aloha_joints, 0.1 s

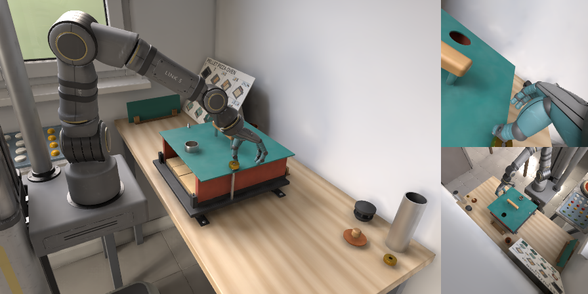R joints -72 -11 -94 123 -21 21 12, 447 -164 165, 0 0 -100, 94 -35 0, 47, tips 20 9 105, 18 68 105, 3 69 105. Torso joints 515. Base. Camera 7 -749 601, 45 75 -48, 87 -50 4
[-1.255, -0.185, -1.644, 2.139, -0.360, 0.364, 0.203, 0.58, 0.020, 0.009, 0.105, 0.018, 0.068, 0.105, 0.003, 0.069, 0.105, 0.515, 0.000, 0.000, 0.000]

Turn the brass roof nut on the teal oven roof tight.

[-1.205, -0.215, -1.630, 2.140, -0.367, 0.365, 0.159, 0.53, 0.010, 0.014, 0.104, 0.018, 0.068, 0.105, 0.003, 0.069, 0.105, 0.515, 0.000, 0.000, 0.000]
